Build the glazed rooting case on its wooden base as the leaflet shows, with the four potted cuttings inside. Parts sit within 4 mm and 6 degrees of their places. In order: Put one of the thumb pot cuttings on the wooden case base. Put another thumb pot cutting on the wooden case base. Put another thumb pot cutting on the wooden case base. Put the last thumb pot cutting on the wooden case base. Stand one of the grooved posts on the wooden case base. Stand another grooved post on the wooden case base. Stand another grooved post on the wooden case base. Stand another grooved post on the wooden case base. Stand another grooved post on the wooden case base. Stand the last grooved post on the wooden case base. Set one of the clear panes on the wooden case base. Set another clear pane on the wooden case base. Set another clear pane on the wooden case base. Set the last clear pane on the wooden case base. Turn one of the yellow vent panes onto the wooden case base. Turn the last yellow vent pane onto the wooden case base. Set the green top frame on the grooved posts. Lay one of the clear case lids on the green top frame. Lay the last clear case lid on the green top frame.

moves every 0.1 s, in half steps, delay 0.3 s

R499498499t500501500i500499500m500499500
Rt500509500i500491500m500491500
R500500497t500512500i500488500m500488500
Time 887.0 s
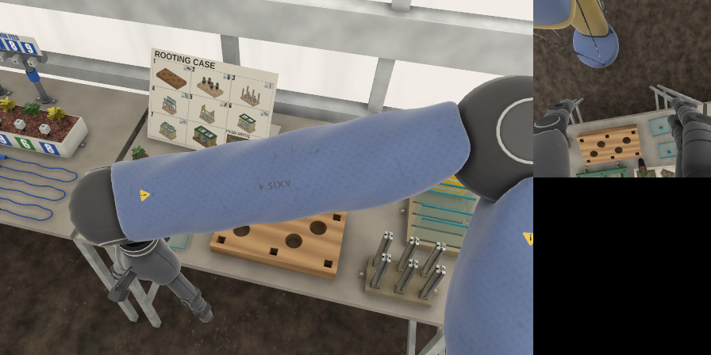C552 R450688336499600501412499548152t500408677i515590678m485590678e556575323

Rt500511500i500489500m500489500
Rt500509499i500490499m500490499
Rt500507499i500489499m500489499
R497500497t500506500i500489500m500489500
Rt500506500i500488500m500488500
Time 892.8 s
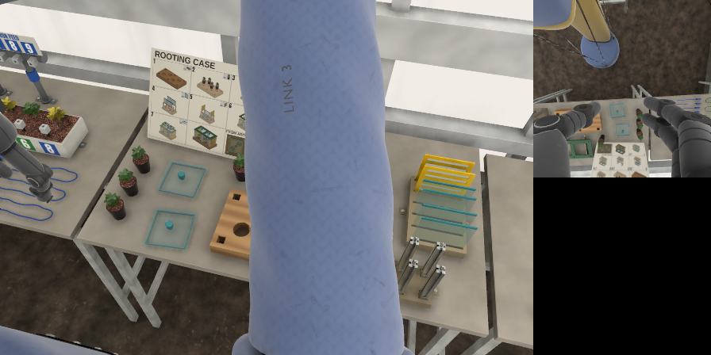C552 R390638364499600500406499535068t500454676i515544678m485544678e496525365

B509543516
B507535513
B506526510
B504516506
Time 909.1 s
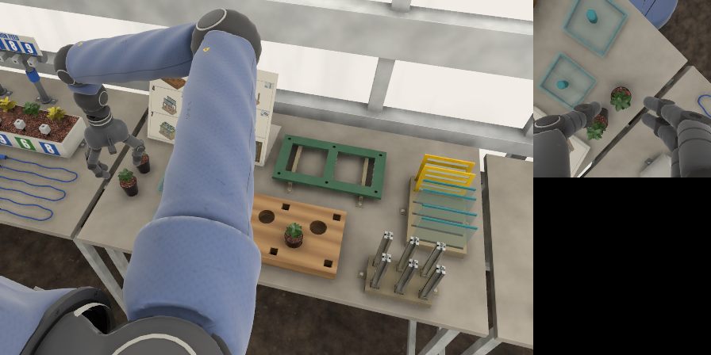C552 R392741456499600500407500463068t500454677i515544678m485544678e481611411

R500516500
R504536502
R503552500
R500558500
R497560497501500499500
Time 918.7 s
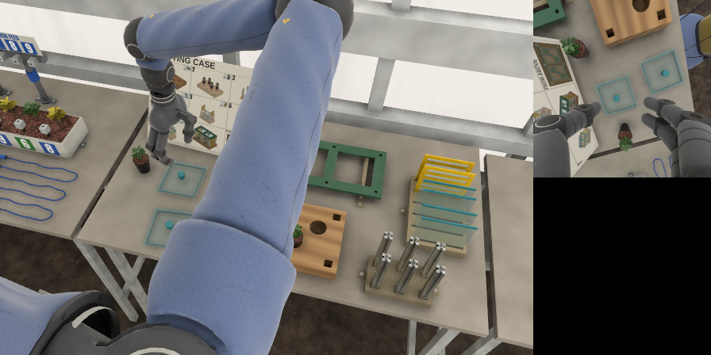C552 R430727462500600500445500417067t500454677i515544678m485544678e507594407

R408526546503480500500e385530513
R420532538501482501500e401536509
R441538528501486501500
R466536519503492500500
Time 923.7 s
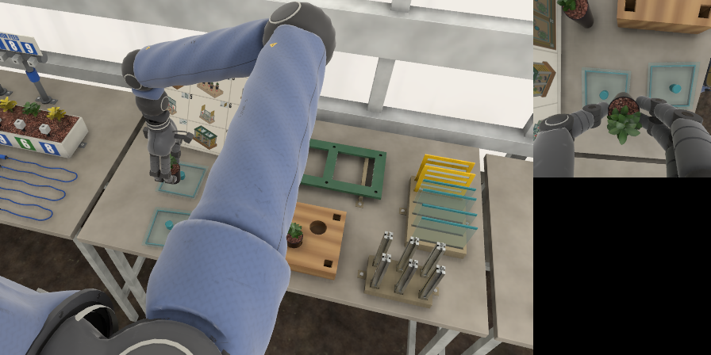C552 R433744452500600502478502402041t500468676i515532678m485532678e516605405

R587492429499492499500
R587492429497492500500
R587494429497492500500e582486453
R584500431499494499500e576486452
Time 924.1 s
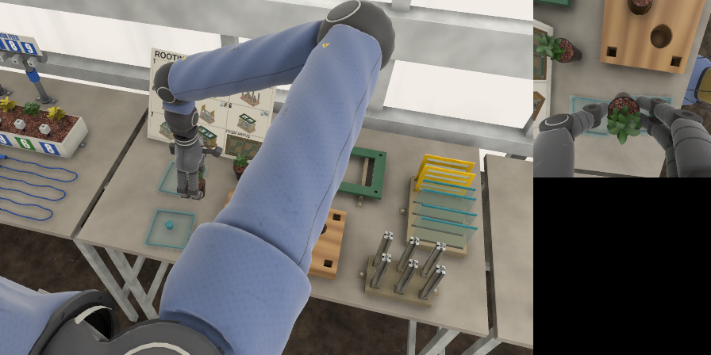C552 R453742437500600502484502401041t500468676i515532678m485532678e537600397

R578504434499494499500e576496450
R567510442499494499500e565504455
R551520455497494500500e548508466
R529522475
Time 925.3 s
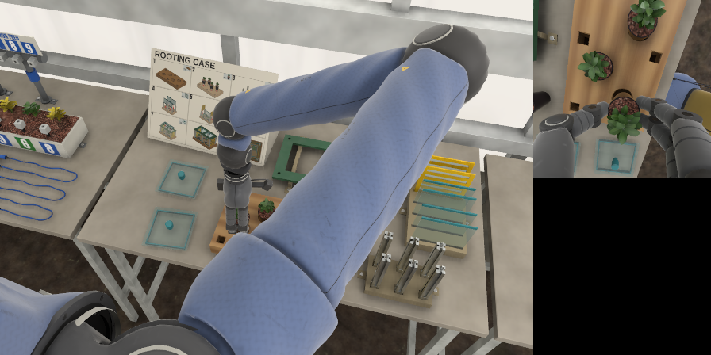C552 R480748416500600500492500400041t500468676i515532678m485532678e561600382

hold
hold
hold
R496512501501500499500
R494528503
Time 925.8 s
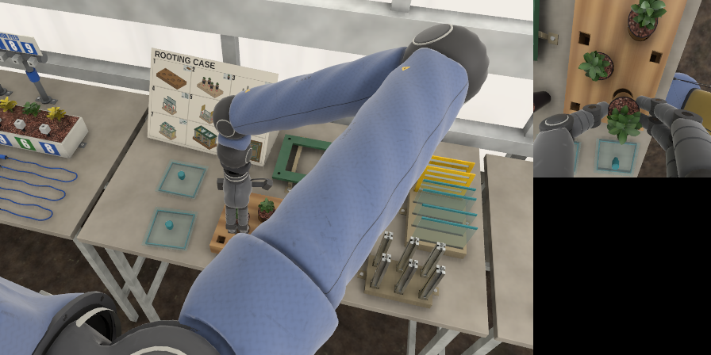C552 R480748416500600500492500400041t500468676i515532678m485532678e561600382

R493538501e504550499
R497538500e516566488
R499530499e510552490
R499520499t500506499i500495499m500495499
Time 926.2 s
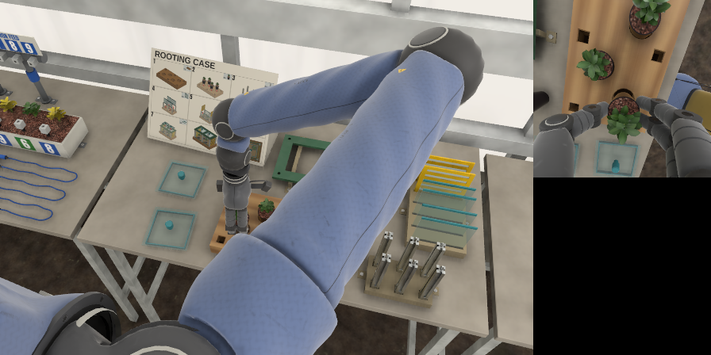C552 R479752417500600501492501400041t500468676i515532678m485532678e560605383

R496508498t500502500i500498500m500498500
R496502498t500499500i500501500m500501500
Rt500498500i500502500m500502500
Rt500497500i500503500m500504500
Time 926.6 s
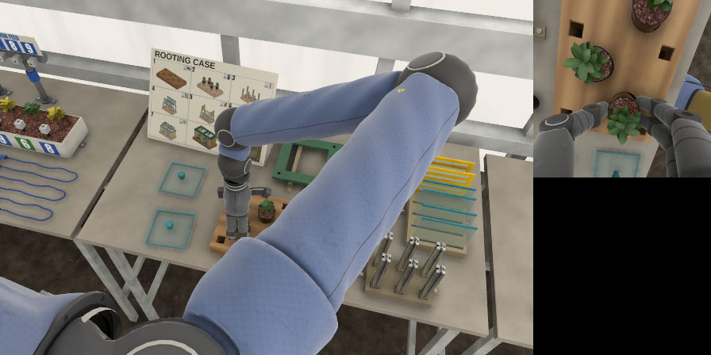C552 R479759417500600501492501400041t500468676i515532678m485532678e561612382

Rt500496500i500504500m500504500
Rt500489500i500510500m500510500
Rm500508500
Rt500498500i500501500m500501500
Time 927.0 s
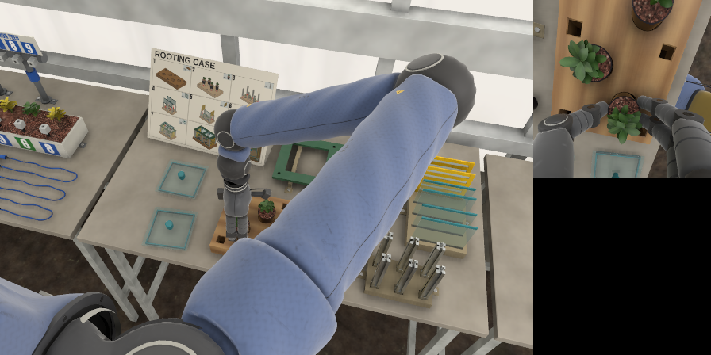C552 R479759417500600501492501400047t500465677i515534678m485535678e561613382

R497482497t500496500i500504500m500503500
R499460499m500503500
R497430500
R497406500
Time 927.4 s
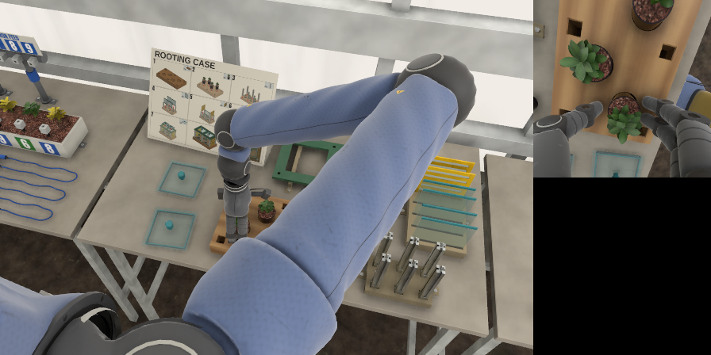C552 R479759417500600501492501400061t500458677i515541678m485541678e561612382

R498394507500498500500e513424488
R498396516500496500500
R496416545499488499500
R495446579499480499500
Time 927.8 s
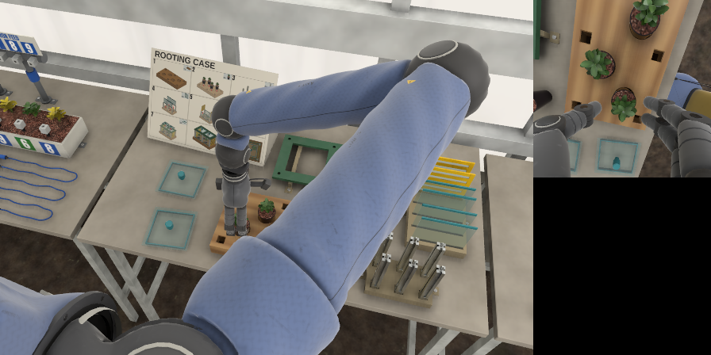C552 R479742417500600501492501400068t500454677i515544678m485544678e564599380

R495476602497476500500
R497496610500474500500e451494536
R497510610500474500500e448502538
R496516606501474499500e442512541
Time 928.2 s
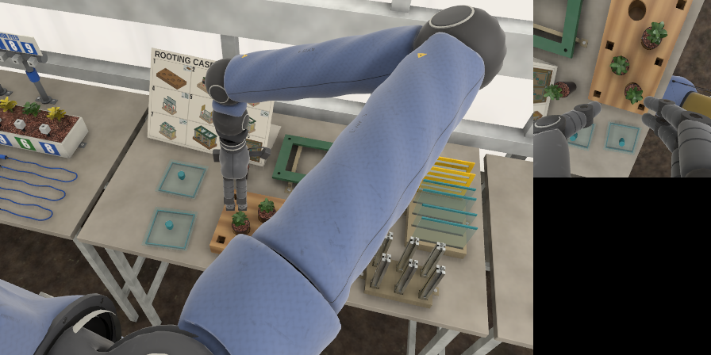C552 R479727429500600501503501400068t500454677i515545678m485544678e559591383

R496522603503474500500e440518541
R496526600503474500500
R496534583503478500500
R497542561504484499500
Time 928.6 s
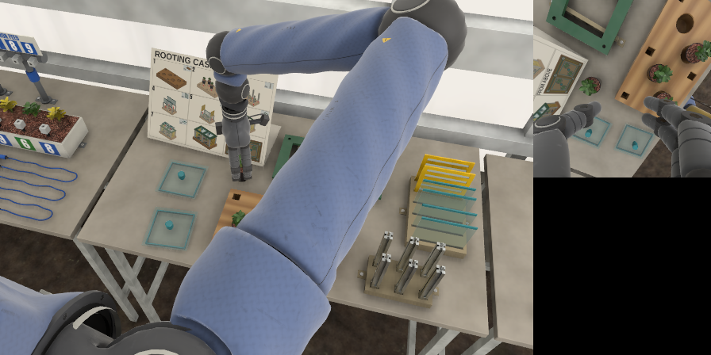C552 R478730453500600500522500403068t500454677i515545678m485544678e547591391

R499538534504492499500
R500528511
R499518499
hold
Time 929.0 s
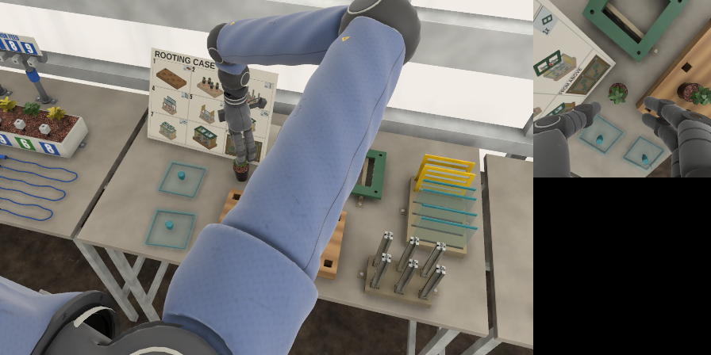C552 R478738470500600500536500407068t500454677i515545678m485544678e537597397

hold
hold
R496516498
R496536498
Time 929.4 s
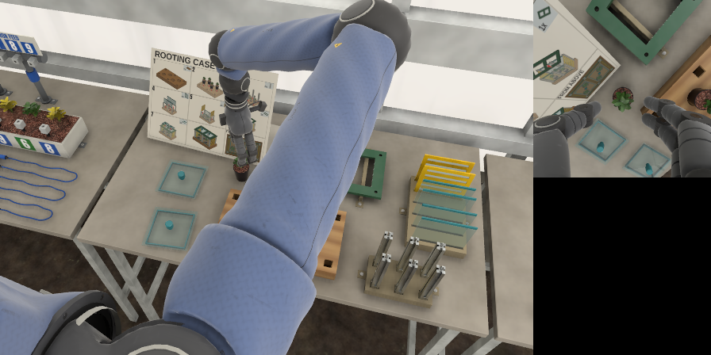C552 R478741470500600501536501407068t500454677i515545678m485544678e537599397

R497552497
R496558498
R496560498
R497552497t500504500i500496500m500496500
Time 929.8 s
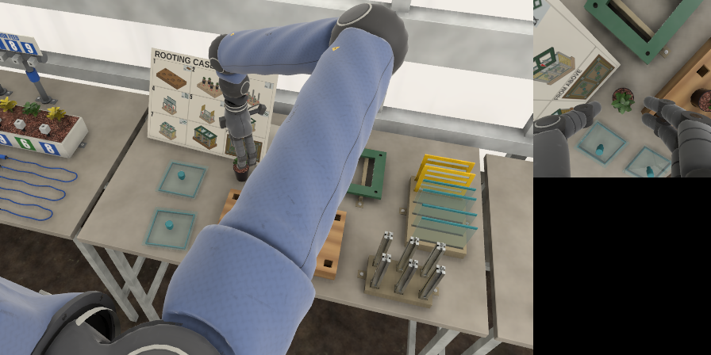C552 R478747471500600501536501407068t500454677i515545678m485544678e536604398

R500536497t500505500i500495500m500495500
R497522497t500505500i500495500m500495500
R499508499t500505500i500495500m500495500
Rt500505500i500495500m500495500
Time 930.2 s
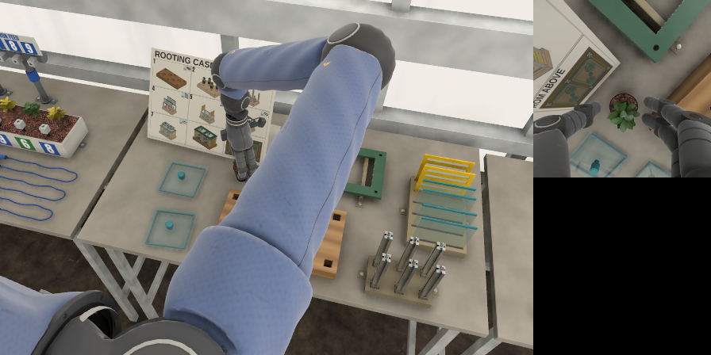C552 R477759471500600501536501407065t500456677i515543678m485543678e533612399

Rt500505500i500495500m500495500
Rt500505500i500495500m500495500
Rt500505500i500495500m500495500
Rt500505500i500495500m500495500
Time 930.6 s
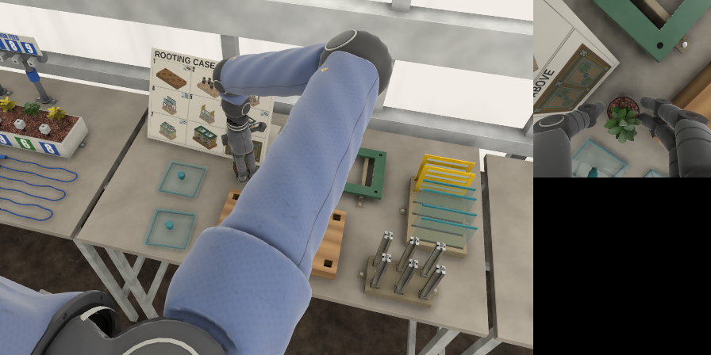C552 R478761470500600501536501407053t500462677i515537678m485537678e533613399

Rt500505500i500495500m500495500
Rt500501500i500495500m500499500
Rt500503499i500498499m500498499
Rt500506498i500497499m500496499
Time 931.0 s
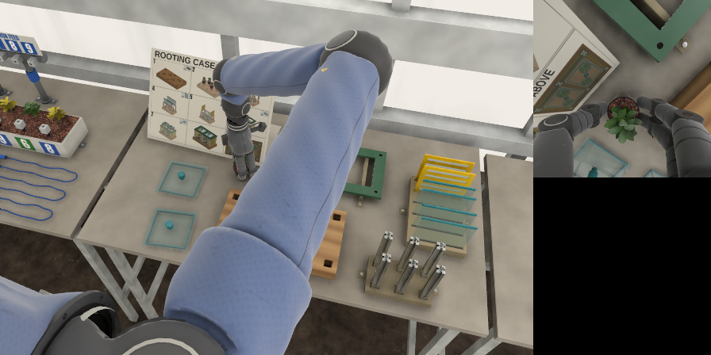C552 R478761470500600501536501407043t500467677i515532678m485532678e533613399

R497494497t500509497i500495498m500494498
R497476497t500509498
R502452496i500494498m500493498e504466502
R513428485
R526414470i500494499
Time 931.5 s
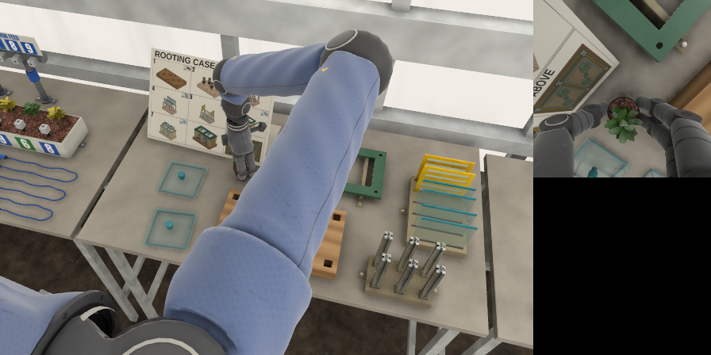C552 R478760470500600501536501407041t500468676i515531678m485532678e534612399

R545420452497502500500m500494499
R561438437497504500500
R570458428
R573470426500504500500
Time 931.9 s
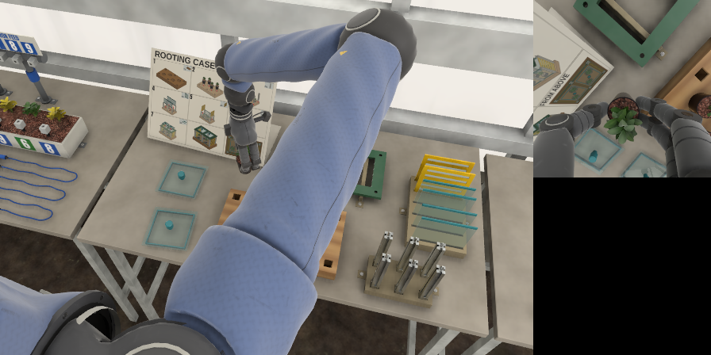C552 R484744465500600502536501407041t500468677i515531678m485532678e544599394

R574480424497506500500
R576488423497506500500e572484440
R576490423
R574490421500504500500
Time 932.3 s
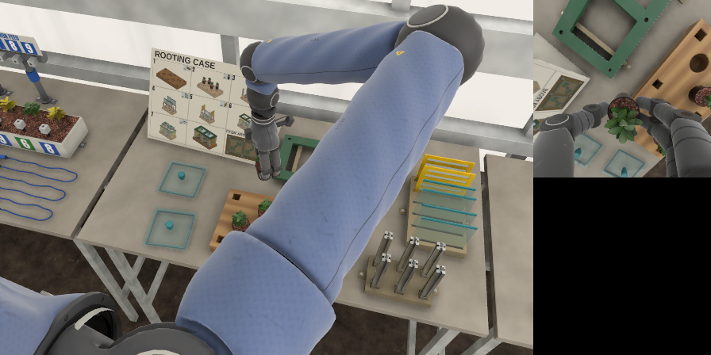C552 R500737449500600502533502405041t500468677i515531678m485532678e562593381

R574496421e577514421
R574500424497504500500e577532419
R573512426497506500500e570536420
R565524432e561550422
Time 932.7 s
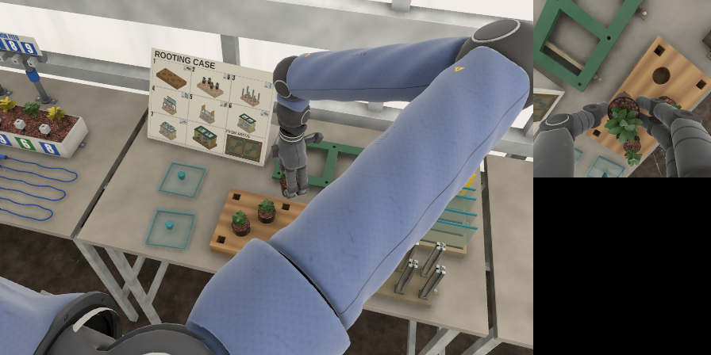C552 R517736433500600502530502405041t500468677i515531678m485532678e579591365

R545540449499502499500e544558442
R528544468e525544468
R510538485e509532489
R502522496e501518499
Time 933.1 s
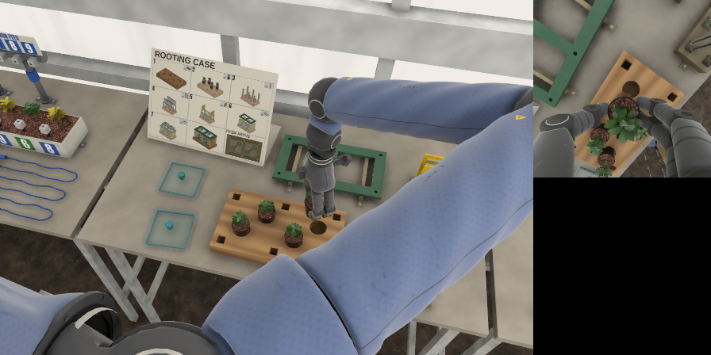C552 R531741419500600501527501404041t500468677i515531678m485532678e592600349

R497514497e501512501
hold
hold
hold
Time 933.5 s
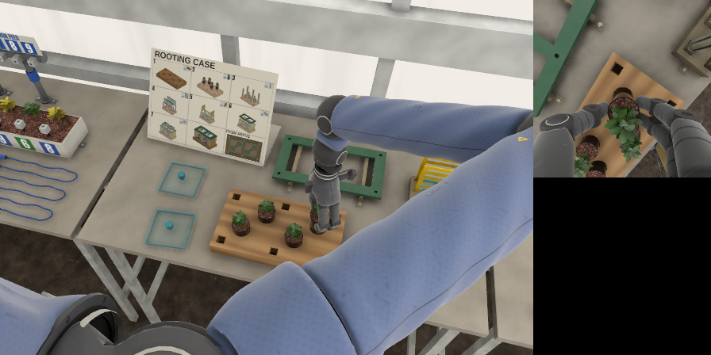C552 R533748418500600501527501404041t500468677i515531678m485532678e593605348

R499512499
R499528501
R497538500
R497538500
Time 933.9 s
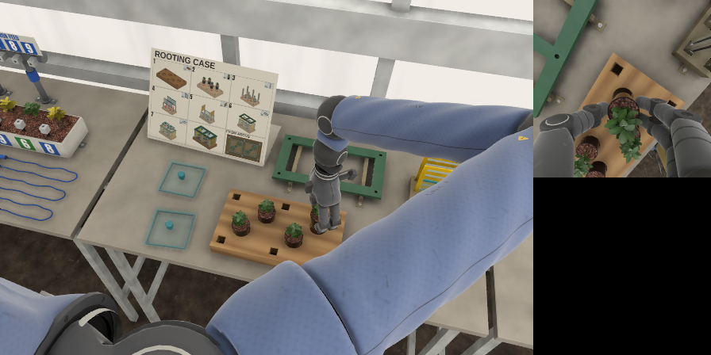C552 R533749417500600501527501404041t500468677i515531678m485532678e593605348

R499530499
R497518497t500506499i500495499m500495499
R494508497t500502500i500498500m500498500
R496502498t500499500i500501500m500501500
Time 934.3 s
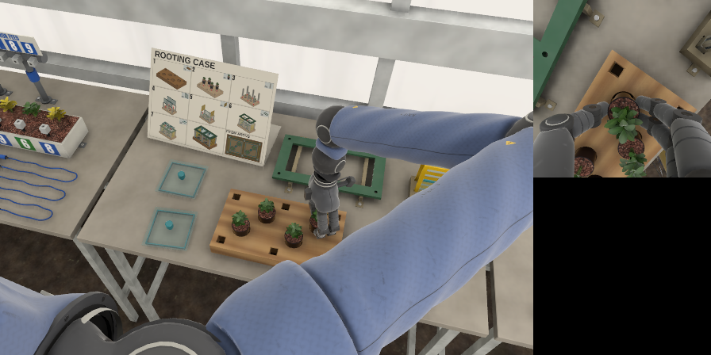C552 R534758418500600500527500404041t500468677i515531678m485532678e592610350

Rt500498500i500502500m500502500
Rt500497500i500504500m500504500
Rt500496500i500505500m500505500
Rt500489500i500510500m500510500
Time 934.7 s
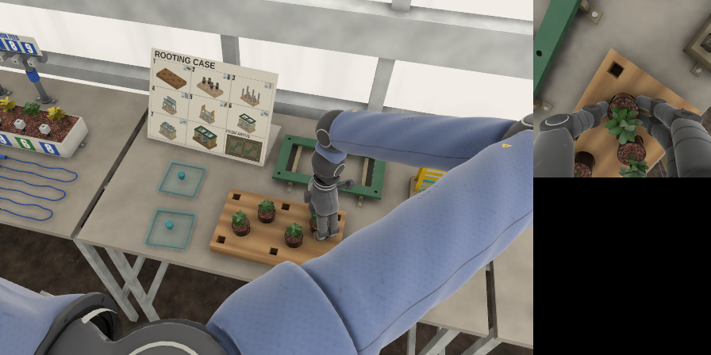C552 R533759418500600501527500404044t500467677i515532678m485533678e591612350

Ri500509500m500508500
hold
R497482500e503488497
R497462500e503478497
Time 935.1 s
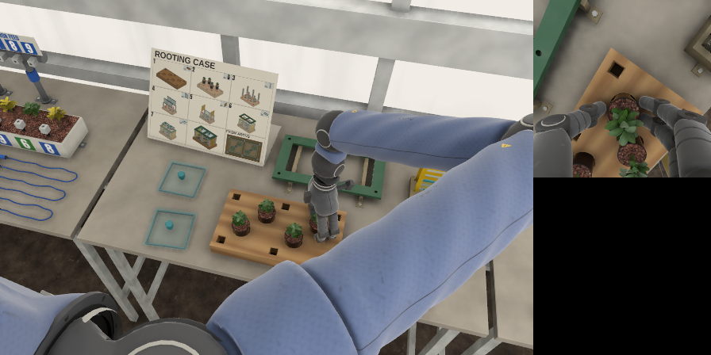C552 R533759418500600501527501404061t500458677i515541678m485541678e591612350

R497434500e509466489
R499412499
R502400496
R504396493e515446472
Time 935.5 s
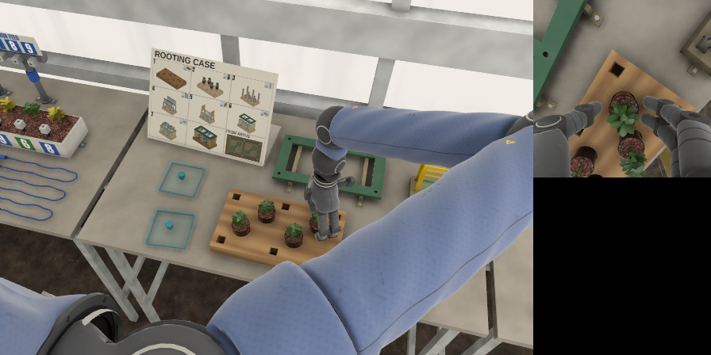C552 R533752418500600501527501404065t500455677i515543678m485543678e593607349

R517402483e518444464
R535412470499496501500
R554428455499494501500
R565444444499494499500t500502500i500498500m500498500
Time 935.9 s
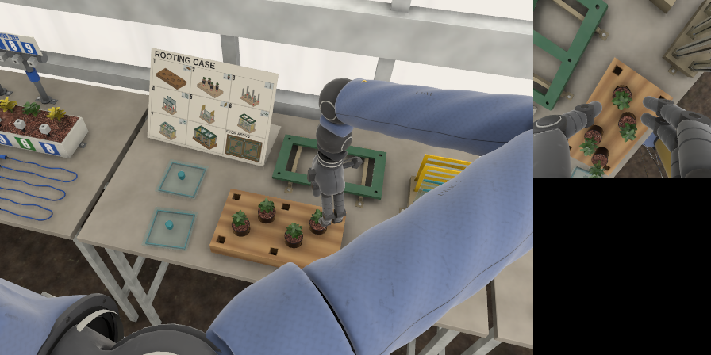C552 R535731416500600501527501404066t500455677i515543678m485543678e596595342

R570458437499492499500t500510500i500490500m500490500
R572468437499492499500t500512500i500488500m500488500e535490406
R575476434499492499500t500513500i500488500m500488500e532496403
R575482434499492499500t500502500i500499500m500499500e531504399
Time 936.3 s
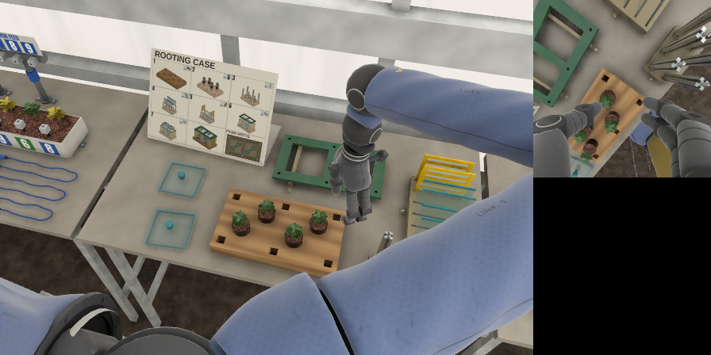C552 R549718405500600501532501405061t500458677i515541678m485541678e605589323

R575484434500492500500t500505499i500496499m500497499e527510397
R575486434499492499500t500505500i500495500m500495500e522514402
R577490433499492499500i500495500m500495500e518518403
R578492434499492499500t500503500i500495500m500496500e514520404
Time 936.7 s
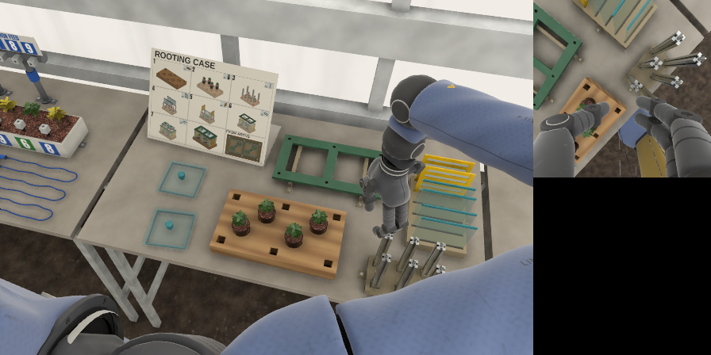C552 R566715391500600502538502407043t500467677i515532678m485532678e612589301

R577494436499492499500t500502500i500498500m500499500e509522408
R571500438500492500500t500500499i500498500m500498500e505524415
R558510448499494499500t500500499
R543518462499496499500t500499500
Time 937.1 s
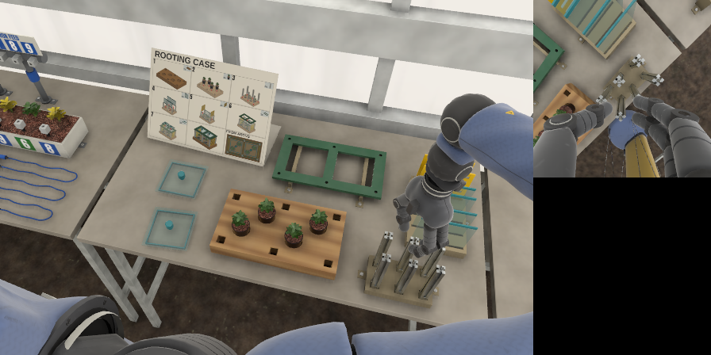C552 R584713377500600501543501410032t500473677i515526678m485527678e615593280

R525524477
R507522490t500500501
R497512497
hold
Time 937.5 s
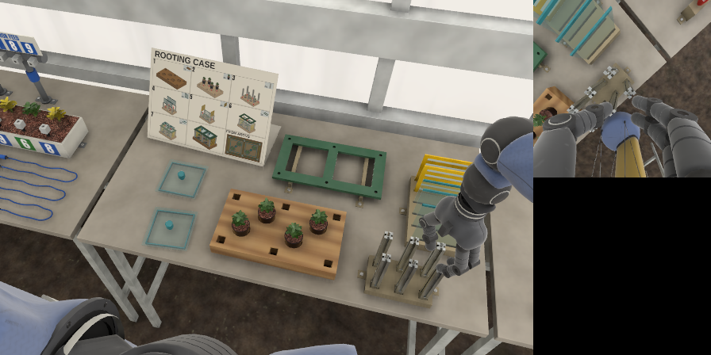C552 R594717369499600501546501411031t500473676i515526678m485526678e616597269

hold
hold
hold
R510516502500496500500
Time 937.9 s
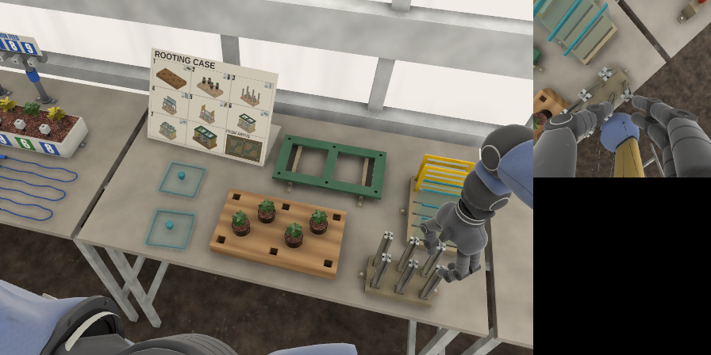C552 R595719368500600501546501411030t500473677i515525678m485526678e616598269

R518536505500492500500e503520506
R514550503500492500500
R506554500t500505500i500496500m500496500
R499542499t500506500i500495500m500495500
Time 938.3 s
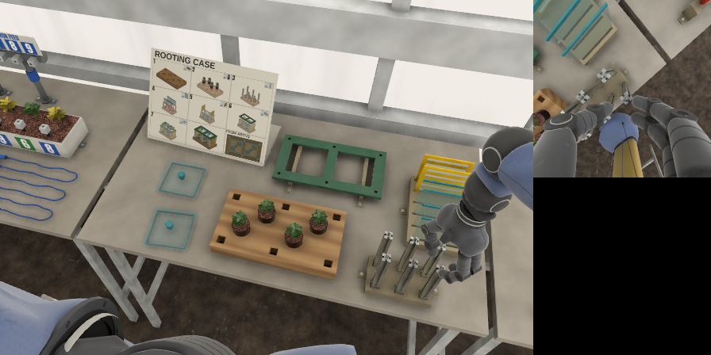C552 R597723369500600500549501413030t500473677i515525678m485526678e616599270

R494526497t500506500i500495500
R496510498t500506500i500495500m500495500
Rt500506500i500495500m500495500
Rt500506500i500495500m500495500
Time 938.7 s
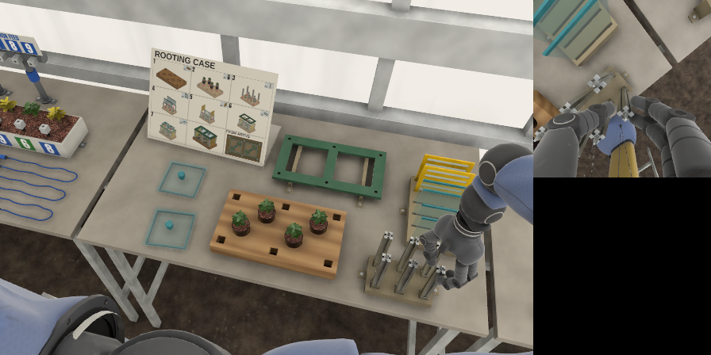C552 R598733369500600500551500414021t500478677i515521678m485522678e616602273

Rt500501500i500495500m500499500
Rt500506497i500496498m500496498
Rt500513494i500492496m500491496
R497494497t500516493i500490496m500489496
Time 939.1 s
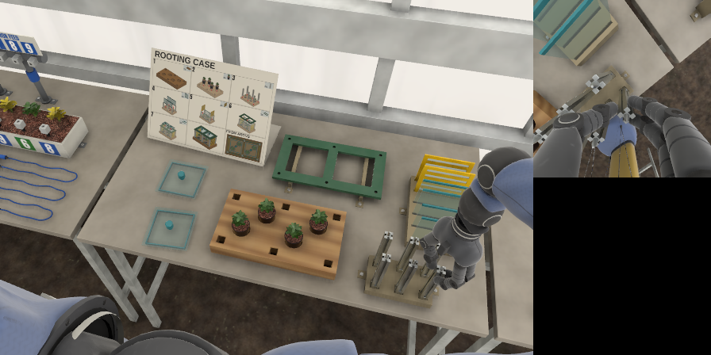C552 R598734369500600500550501414014t500482678i515518679m485519679e616602273

R496474498t500512495i500492497m500491497
R496450498
R497422500i500491497
R496402501t500513495m500490497
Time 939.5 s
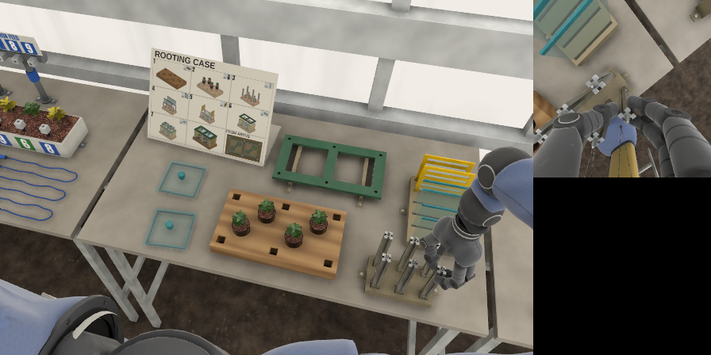C552 R598732369500600501550501414012t500484676i515517678m485518678e616602272

R493390501500500500500t500514494i500489496m500488496
R491394503t500516493i500488495m500487495
R491416503
R493444504
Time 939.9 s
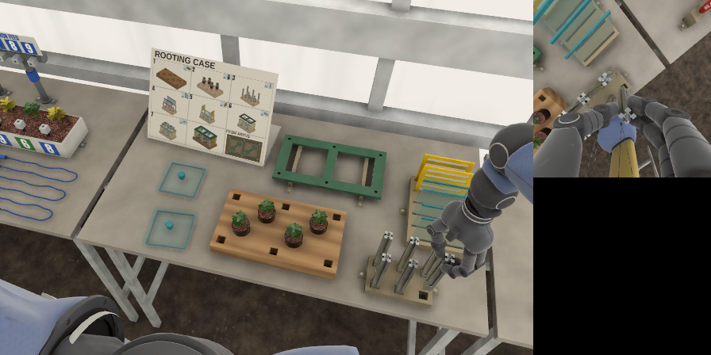C552 R598713369500600502550501414011t500484676i515517678m485518678e616600266

R493456504
R493458504
R493458501e497474506
R490456501e497464506
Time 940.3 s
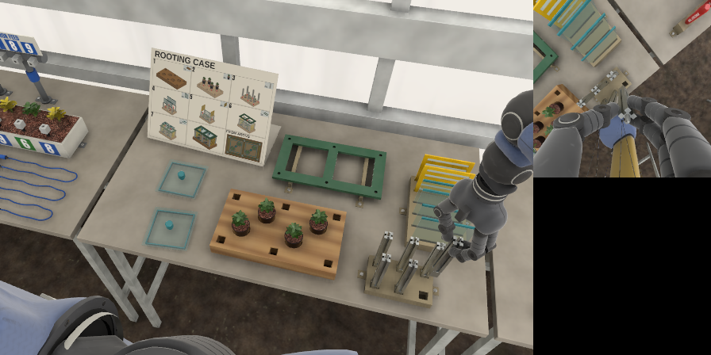C552 R596700370500600501550501414011t500484676i515517677m485518678e616597265

R487448504e496454507
R486446505e496456507
R487452504e494458508
R484450507e494458511
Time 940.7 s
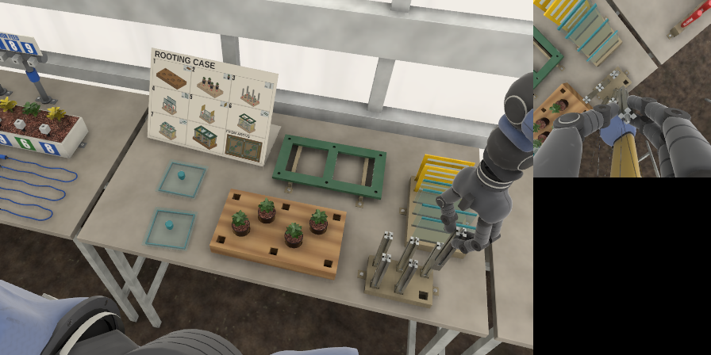C552 R595691371500600501551501414011t500484676i515517677m485518678e615591266

R473434515e491448520
R455420526e486432535
R434428538499500499500e486430549
R418450547e484438567
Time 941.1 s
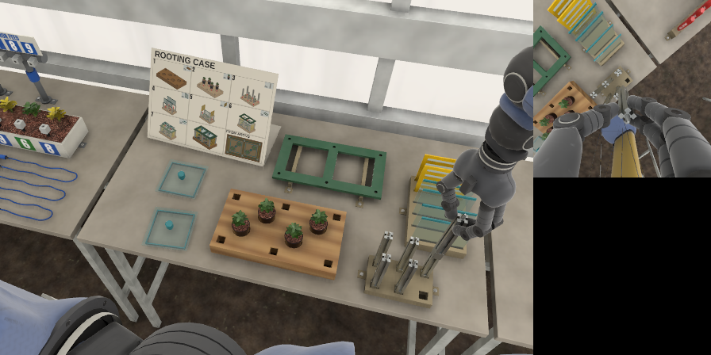C552 R591680373500600501551501414011t500484676i515517677m485518678e614580269

R409482553e482450577
R411508554
R411524554
R409528553e479482589
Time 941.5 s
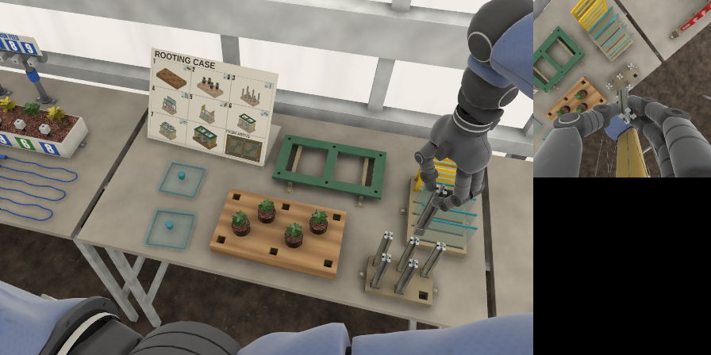C552 R575669383501600500551500414011t500484676i515517677m485518678e610565283

R410530550e475482590
R408528551501500501500
R408528554
R408530554500500500500
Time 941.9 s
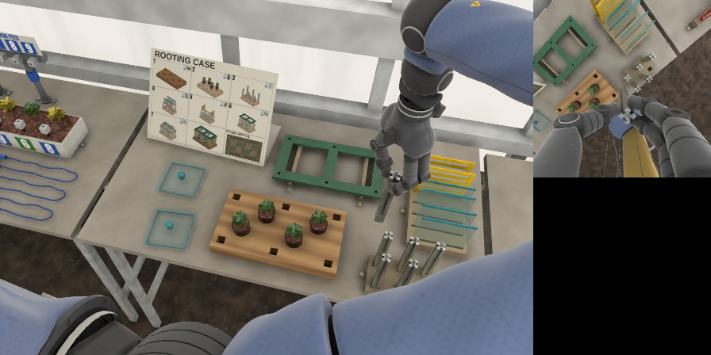C552 R557675394501600500551499414011t500484676i515517677m485518678e604559303

R408530554e464498595
R409528553e459500591
R411526554e458506589
R411528551e455512589
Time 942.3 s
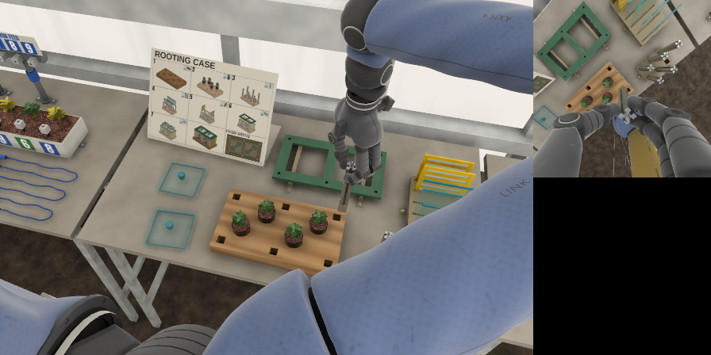C552 R537682406501600499551498414011t500484676i515517677m485518678e595557326

R409530553e452516589
R409530553e452532586
R411530551e453538584
R412530553
